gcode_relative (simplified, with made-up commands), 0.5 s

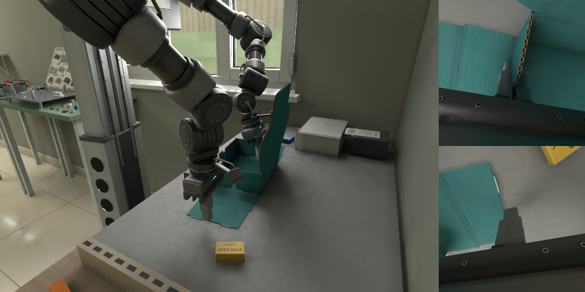R 408 -290 834, 1 1 -100, -7 -100 -1, 0. L 464 105 818, 39 -2 -92, -7 -100 0, 2. Base. Camera 625 -751 1224, -34 86 -39, 94 35 -3

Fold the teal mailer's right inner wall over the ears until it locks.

T1 G91 G1 X1.3 Y5.3 Z-20.8
T2 G91 G1 X0.0 Y0.0 Z0.0 A0.0 B0.0 C0.0 S0.4
